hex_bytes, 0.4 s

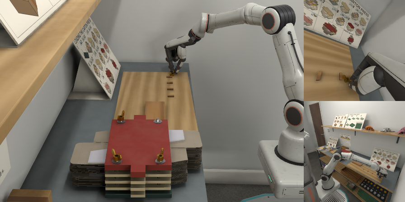R 112 724 1925, -7 100 4, -85 -8 52, 0, tips 21 52 176, 24 73 178, 9 62 97, -14 57 86, -30 57 78. Base. Camera 759, 0 42 91, 100 -1 0

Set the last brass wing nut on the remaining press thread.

80580D7C9800800800FFF8008008008008008008008077CD7FC80A7DC7FA8097E4800800800
